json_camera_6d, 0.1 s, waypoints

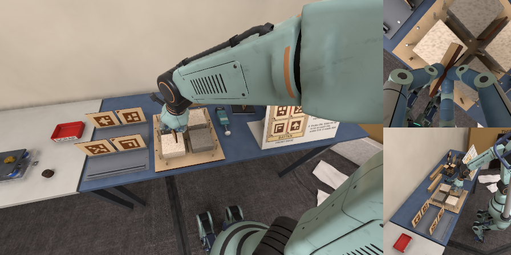R -70 -3 540, -17 38 91, 90 -33 30, 2, tips 0 -13 146, 4 4 145, -7 4 145. Base. Head -12 53. Camera 627, 0 -61 -79
{"arm": {"position": [-0.070, -0.003, 0.540], "rotation": [-0.409, -0.868, 0.282, 0.897, -0.325, 0.300], "gripper": 0.002, "thumb": [0.000, -0.013, 0.146], "index": [0.004, 0.004, 0.145], "middle": [-0.007, 0.004, 0.145]}, "base": [0.000, 0.000, 0.000], "head": [-0.201, 0.918]}

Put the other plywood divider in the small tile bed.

{"arm": {"position": [-0.051, -0.008, 0.547], "rotation": [-0.336, -0.886, 0.318, 0.932, -0.265, 0.246], "gripper": 0.000, "thumb": [0.000, 0.000, 0.140], "index": [-0.008, -0.005, 0.136], "middle": [0.006, -0.003, 0.136]}, "base": [0.000, 0.000, 0.000], "head": [-0.204, 0.917]}
